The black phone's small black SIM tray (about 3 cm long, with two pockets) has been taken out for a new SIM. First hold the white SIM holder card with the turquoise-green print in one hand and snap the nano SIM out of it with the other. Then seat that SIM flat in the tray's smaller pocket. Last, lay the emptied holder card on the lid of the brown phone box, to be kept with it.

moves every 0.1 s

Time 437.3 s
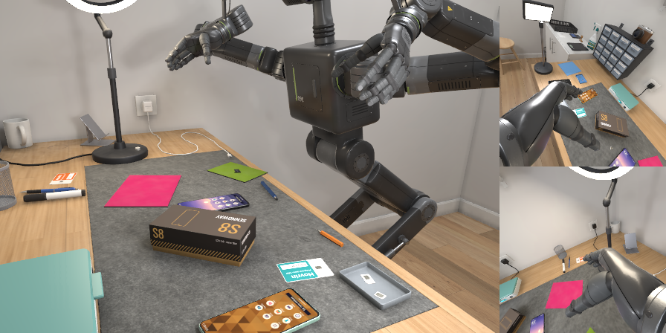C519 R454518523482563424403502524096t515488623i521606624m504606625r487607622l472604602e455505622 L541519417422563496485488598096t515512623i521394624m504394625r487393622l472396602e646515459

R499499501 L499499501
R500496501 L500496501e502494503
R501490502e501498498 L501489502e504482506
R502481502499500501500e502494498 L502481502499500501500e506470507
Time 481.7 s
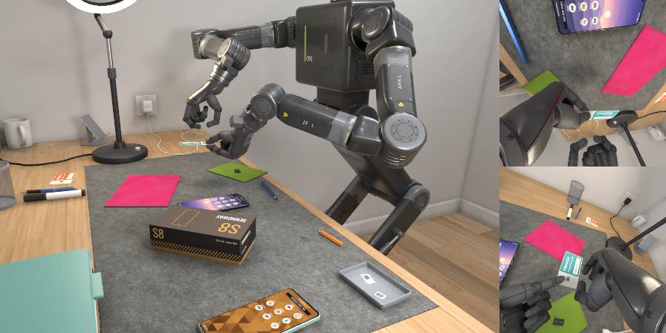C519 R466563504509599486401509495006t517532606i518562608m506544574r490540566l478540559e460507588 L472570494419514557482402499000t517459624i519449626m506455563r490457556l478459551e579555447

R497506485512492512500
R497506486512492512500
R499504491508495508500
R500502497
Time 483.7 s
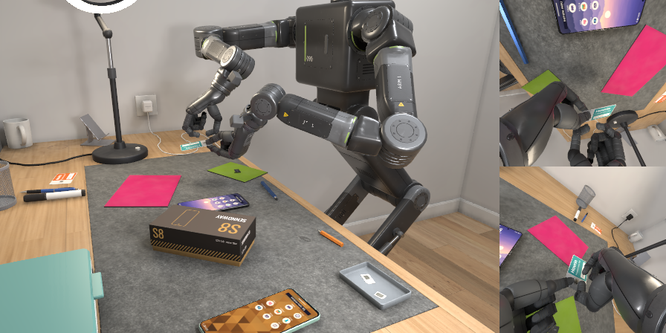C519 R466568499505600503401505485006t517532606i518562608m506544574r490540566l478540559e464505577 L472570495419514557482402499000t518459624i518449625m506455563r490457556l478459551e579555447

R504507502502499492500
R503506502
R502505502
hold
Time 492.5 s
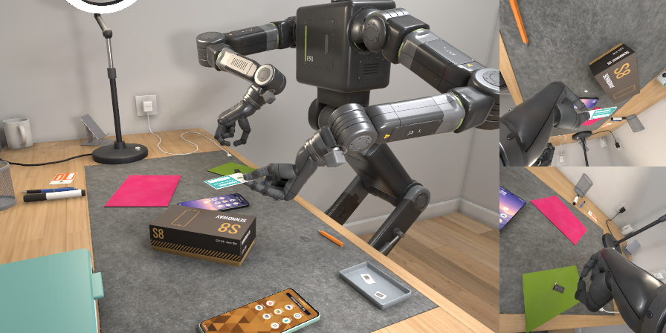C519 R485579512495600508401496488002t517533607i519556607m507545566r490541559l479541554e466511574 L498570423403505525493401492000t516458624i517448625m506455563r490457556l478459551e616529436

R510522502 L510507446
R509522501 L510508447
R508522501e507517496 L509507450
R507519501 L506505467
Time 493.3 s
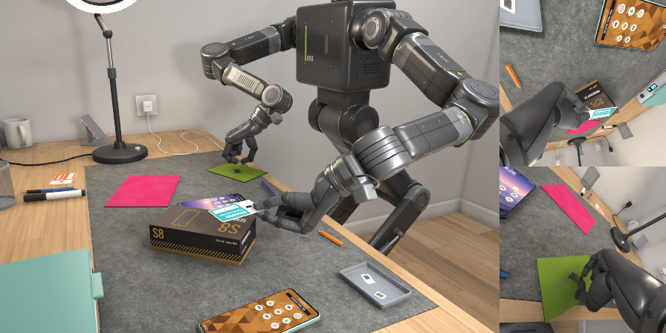C519 R489591512495600508401496488002t517534607i519556608m507545566r490541559l479541554e470520571 L502574400403505525493401492000t516458624i517448625m506455563r490457556l478459551e608535435

hold
hold
L500499501
hold
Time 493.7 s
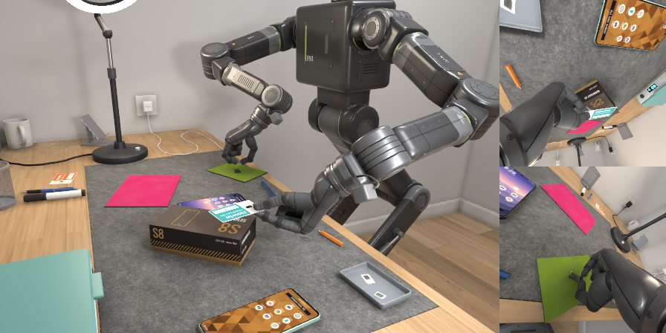C519 R489591512495600508401496488002t517534607i519557608m507545566r490541559l479541554e470520571 L502574400403505525493401492000t516458624i517448625m506455563r490457556l478459551e608535435

L500499502
hold
hold
L500498501
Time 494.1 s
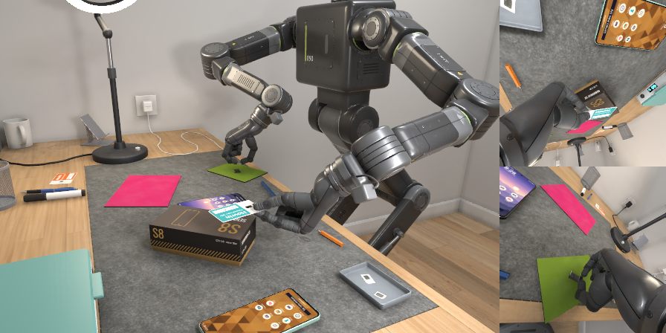C519 R489591512495600508401496488002t517534607i519557608m507545566r490541559l479541554e470520571 L502574400403505525493401492000t516458624i517448625m506455563r490457556l478459551e608535435

hold
hold
R499502498500501498500
R498506495501501495500
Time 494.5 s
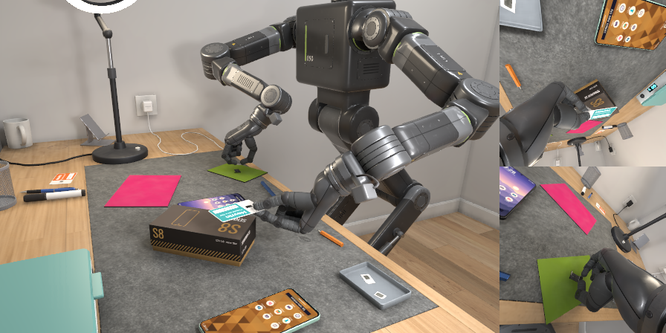C519 R489592512497600508401498488002t517534607i519557608m507545566r490541559l479541554e470521571 L502574400403505525493401492000t516458624i517448625m506455563r490457556l478459551e608535435

R497507494501501494500
R497506494501501495500
R498505497
R500504499
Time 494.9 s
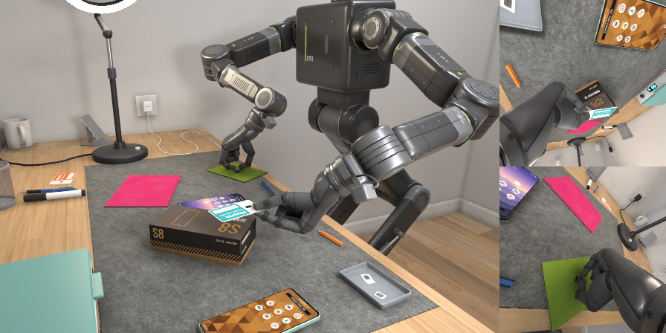C519 R488595509503599510401504489002t517534607i519557608m507545566r490541559l479541554e470522571 L502574400403505525493401492000t516458624i517448625m506455563r490457556l478459551e608535435

hold
hold
R500500501
hold
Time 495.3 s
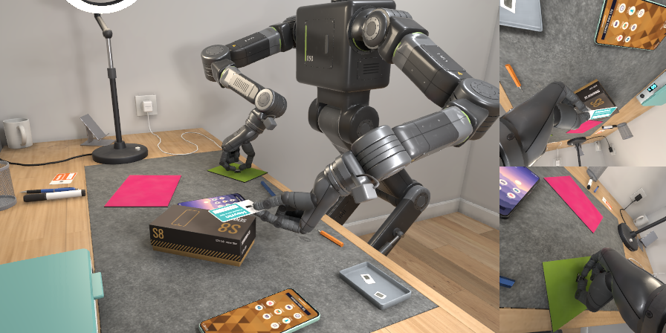C519 R488595509503599510401504489002t517534607i519557608m507545566r490541559l479541554e471522571 L502574400403505525493401492000t516458624i517448625m506455563r490457556l478459551e608535435

hold
hold
hold
R501500501
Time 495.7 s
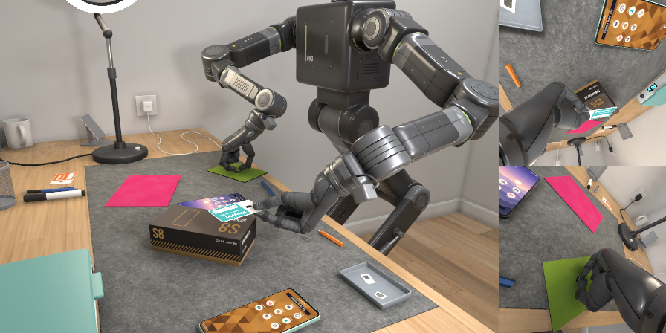C519 R488595509503599510401504489002t517534607i519557608m507545566r490541559l479541554e471522571 L502574400403505525493401492000t516458624i517448625m506455563r490457556l478459551e608535435

hold
hold
hold
hold
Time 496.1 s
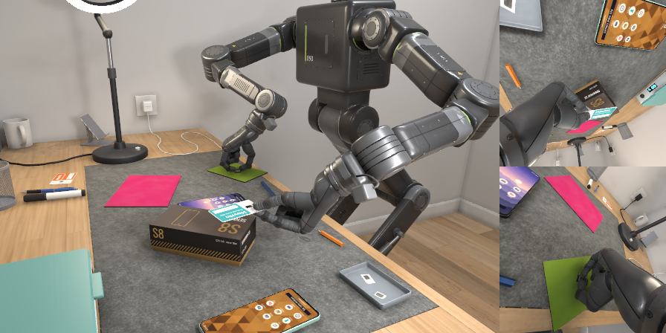C519 R489596509503599510401504489002t517534607i519557608m507545566r490541559l479541554e471522571 L502574400403505525493401492000t516458624i517448625m506455563r490457556l478459551e608535435

hold
hold
hold
R499500501
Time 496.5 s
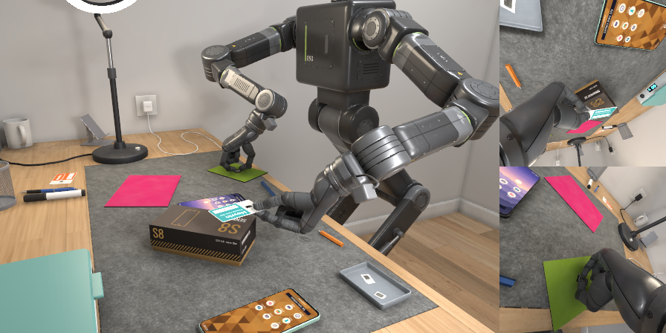C519 R489596509503599510401504489002t517534607i519557608m507545566r490541559l479541554e471522571 L502574400403505525493401492000t516458624i517448625m506455563r490457556l478459551e608535435

hold
hold
hold
hold
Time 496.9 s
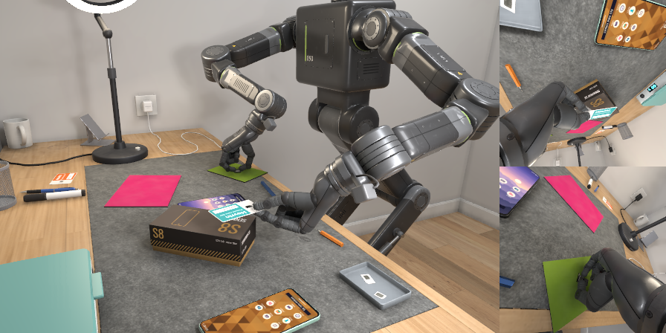C519 R488596509503599510401504489002t517534607i519557608m507545566r490541559l479541554e471522571 L502574400403505525493401492000t516458624i517448625m506455563r490457556l478459551e608535435

hold
hold
Rt500503498i500498500
Rt500501499i500499500
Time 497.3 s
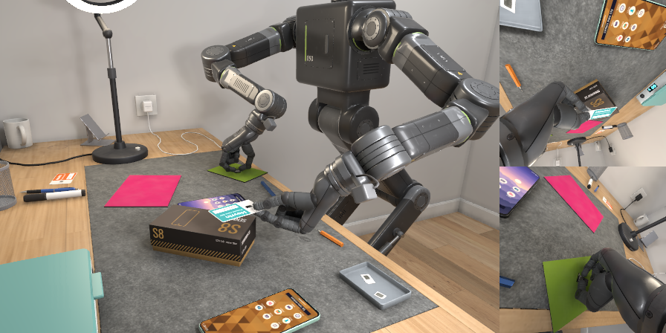C519 R488596509503599510401504489002t517534607i518557608m507545566r490541559l479541554e471522571 L502574400403505525493401492000t516458624i517448625m506455563r490457556l478459551e608535435

Rt500499500i500500499
Rt500498500i500501499
Rt500497501i500503500
Rt500498500i499504500m500500502r500500502l500500502
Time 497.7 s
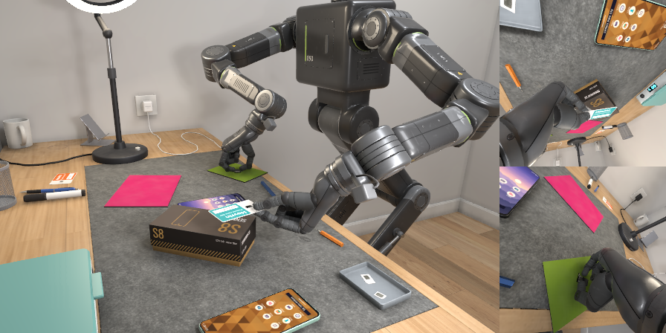C519 R488596509503599510401504489006t517532607i518559608m507545566r490541559l479541554e471522571 L502574400403505525493401492000t516458624i517448625m506455563r490457556l478459551e608535435

Rt501500500m500499505r500498503l500499504
Rt500501500m500500505r500498503
Rt500501500i500501500m500500502r500499503l501499503
Rm500500502l500500502
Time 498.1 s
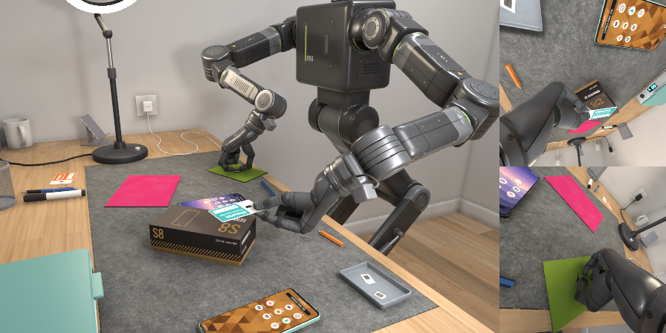C519 R488596509503599510401504489006t517532607i518561608m507544571r490540563l479539558e471522571 L502574400403505525493401492000t516458624i517448625m506455563r490457556l478459551e608535435

Rm500500502r500500502
Rl500500501
Rm500500502r500501502
hold
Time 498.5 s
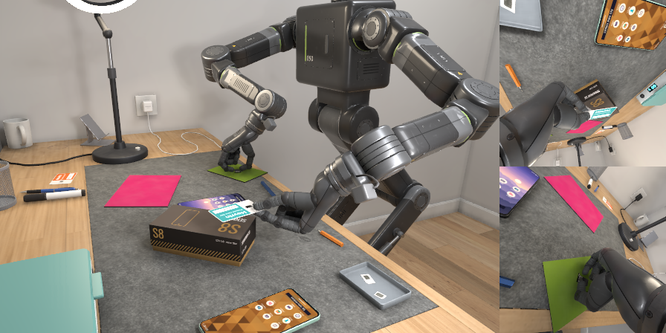C519 R488596509503599510401504489006t517532607i518562608m507544573r491540566l479539560e471522571 L502574400403505525493401492000t516458624i517448625m506455563r490457556l478459551e608535435

hold
R500491501499500501500
R500481501497500503500
R500470502493500508500
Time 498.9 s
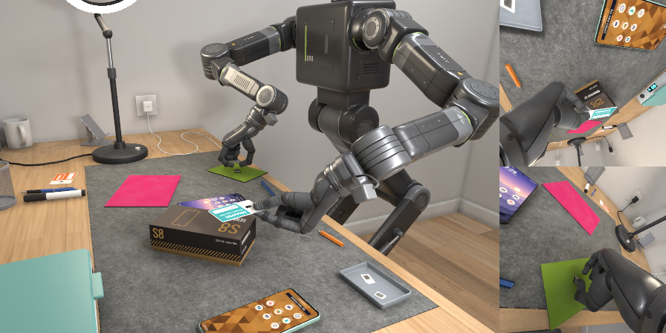C519 R488591509500600507401501489006t517532607i518562608m507544574r491541566l479539560e470521571 L502574400403505525493401492000t516458624i517448625m506455563r490457556l478459551e608535435

R500466502490499511500
R501476502492499508500e497485497
hold
hold
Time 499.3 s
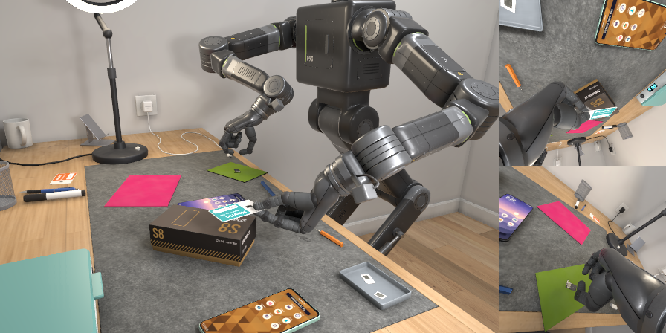C519 R488583509491600498401490489006t517532607i518562608m507544574r491541566l479539560e468515571 L502574400403505525493401492000t516458624i517448625m506455563r490457556l478459551e608535435

hold
R500499501
Rt504502501i499503503m500500501
Rt524513502i498521510m499502517r500499504l500500501
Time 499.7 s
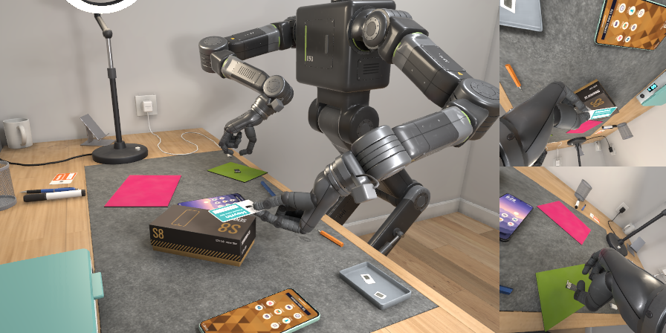C519 R488583509491600498401491489006t521534608i517564610m507544575r491540567l479539560e468515571 L502574400403505525493401492000t516458624i517448625m506455563r490457556l478459551e608535435

Rt541530495i500551507m497527545r498509534l499500516
Rt541545481i506566492m497578544r494551553l492522540
Rt520551470i508554480m499598512r493594530l483565535
Rt497543471i509529482m501577480r495586498l481579506
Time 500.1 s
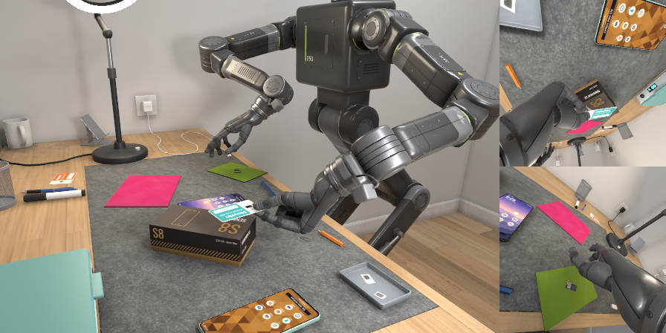C519 R488583509491600498401491489033t568578592i522632607m503618625r485593622l471565602e468515571 L502574400403505525493401492000t516458624i517448625m506455563r490457556l478459551e608535435

Rt490525482i505511490l486555485
Rt495509492i501499501m500510491l496516490 Lt500484493i503518491
Rt498493505i494477519m499480514r500494504l499502498 Lt499484493
Rt494478513i491445530m499431520r502457516l503480512 Li503517492
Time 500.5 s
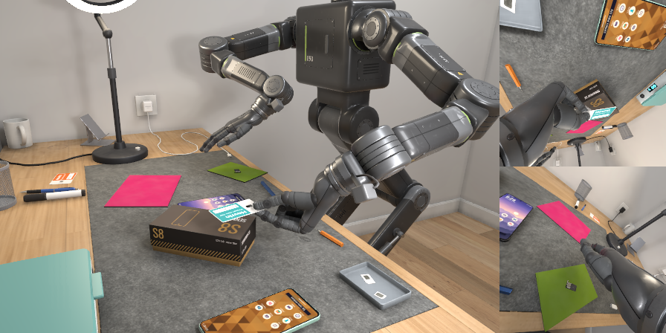C519 R488583509491600498401491489020t558598579i522628612m503637616r483632609l458617591e468515571 L502574400403505525493401492000t516459624i517449625m506455563r490457556l478459551e608535435

Rt483464513i492420521m501402487r505415497l511444510
Rt471457502i497435507m503423457r506418460l518426480 Lt500484493i504516493
Rt471464494i501465498m501466458r505453452l515447461 Lt499485493
Rt482479494i500491498m501492477r502488470l510481466 Li504515493
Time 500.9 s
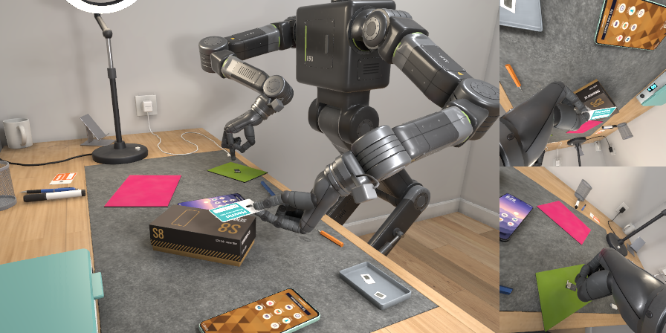C519 R488583509491600498401491489000t528549584i517554626m506544581r490540575l477539570e468515571 L502574400403505525493401492000t516459624i517449625m506455563r490457556l478459551e608535435

Rt492492498i500497499 Lt499486493
Rt498498499i500496499m500500496r500500494l501500494 Lt500486493i504514493
R501505501498500503500t498498499i501497499m500500498r500501495l500501496 Li503515493
R504515502494500508500 Lt500486495
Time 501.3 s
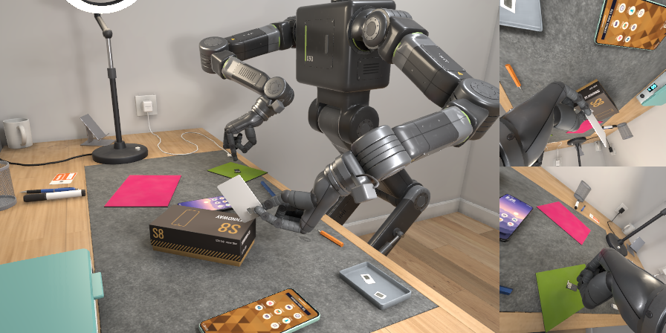C519 R488584509489599497401489489000t523545582i517549625m506544575r490540567l478538561e469516570 L502574400403505525493401492000t512452620i524456622m506455563r490457556l478459551e608535435

R505519502493500508500t498499498 Lt505490497i496506497
R504515502t499500499 Li498506497
R501509501i500499500 Li499508497
R500504501 Li499509496
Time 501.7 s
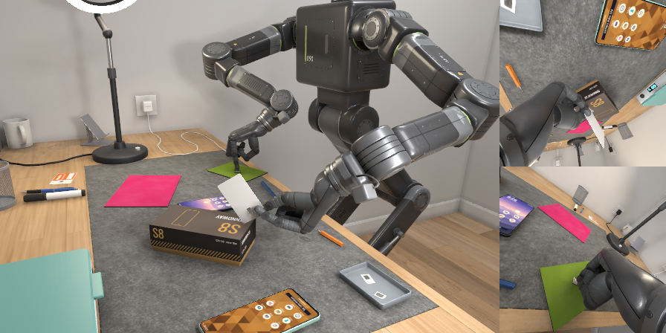C519 R489591509482598491402482490000t521544580i518548625m506544574r490540566l478539560e471520569 L502574400403505525493401492000t511448619i523458622m506455563r490457556l478459551e608535435

Lt506493498i497507497
Li496504497
Li498506496
R500499501500500501500i500501500 Lt507494498i499508496
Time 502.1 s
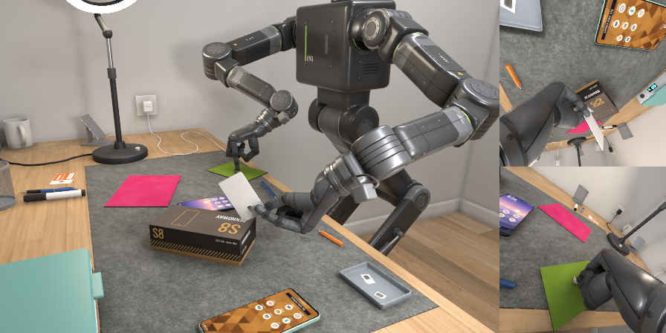C519 R489591509482598491402482490000t521544580i518547624m506544574r490540566l478539560e471520569 L502574400403505525493401492000t510447619i521458621m506455563r490457556l478459551e608535435

hold
hold
R500501500i499502501
R500502500i499502501
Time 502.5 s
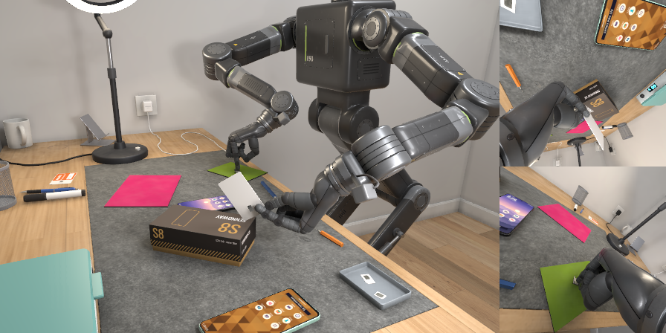C519 R489591509482598492402481490000t521544580i517547624m506544574r490540566l478539560e471521568 L502574400403505525493401492000t507448619i519457622m506455563r490457556l478459551e608535435

R500503500e501506502
Re501508504
R500500501
hold
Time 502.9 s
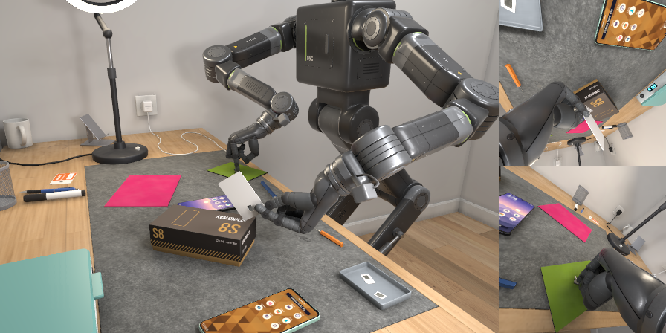C519 R489592509482598491402481490000t521544580i517547624m506544574r490540566l478539560e472523569 L502574400403505525493401492000t507448619i519457622m506455563r490457556l478459551e608534435

hold
R501500501
Ri500502501
R500501502
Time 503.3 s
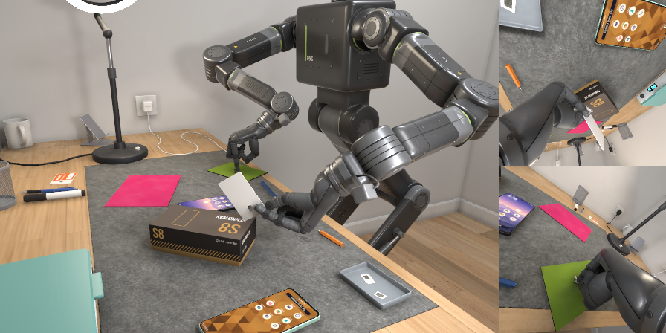C519 R489592509482598491402481490000t521544580i517548625m506544574r490540566l478539560e472523569 L502574400403505525493401492000t507448619i519457622m506455563r490457556l478459551e608535435

hold
R500501501
hold
hold
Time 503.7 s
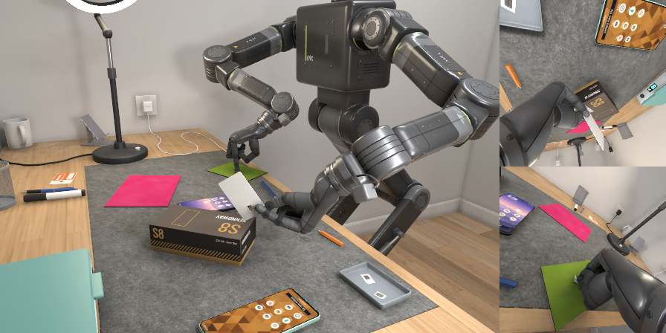C519 R489592509481598491402481490000t521544580i517548625m506544574r490540566l478539560e472523569 L502574400403505525493401492000t507448619i519457622m506455563r490457556l478459551e608535435

Ri499500500
hold
hold
L499499501506499499500
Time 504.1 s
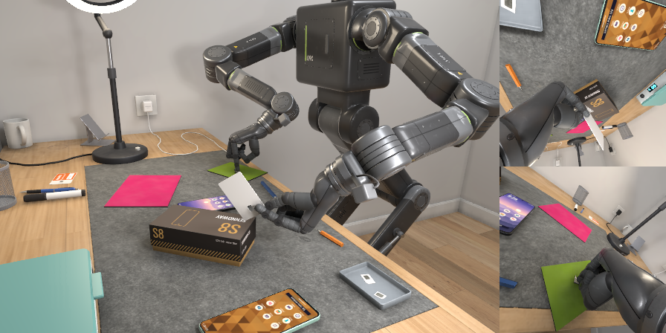C519 R489592509481598491402481490000t521544580i517548625m506544574r490540566l478539560e472523569 L502574400403505525493401492000t507448619i519457622m506455563r490457556l478459551e608535435

L499499502512498497500
R500501502 L499500503515498496500
R501500502 L500500503515498496500
L499500502515498496500
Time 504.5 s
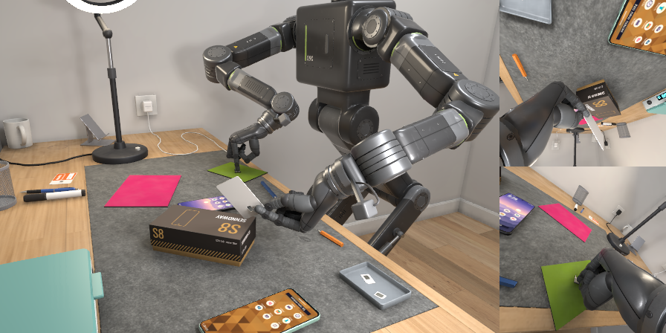C519 R490592509482598491402481490000t521544580i517548625m506544574r490540566l478539560e472523569 L502574400403505523488405471000t507448619i519457622m506455563r490457556l478459551e605535435

Ri500499500 L499500502515498497500
L499500502515498497500
R501501501 L500501503515498496500
L500501503514498496500
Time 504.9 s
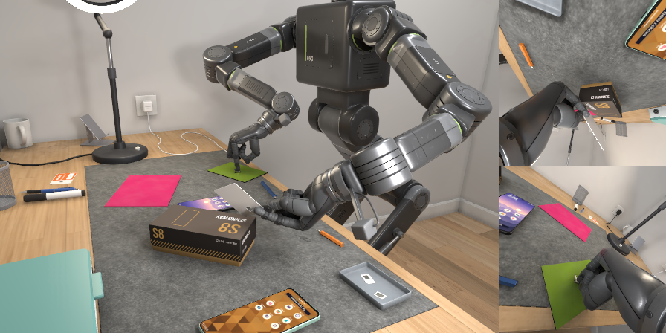C519 R490592509482598491402481490000t521544580i517548625m506544574r490540566l478539560e472523569 L502575401402506521484414451000t507448619i519457622m506455563r490457556l478459551e600536434

L500501503515498496500
R500500501 L500501502515498496500
L499501502515498496500
L499503503514498497500
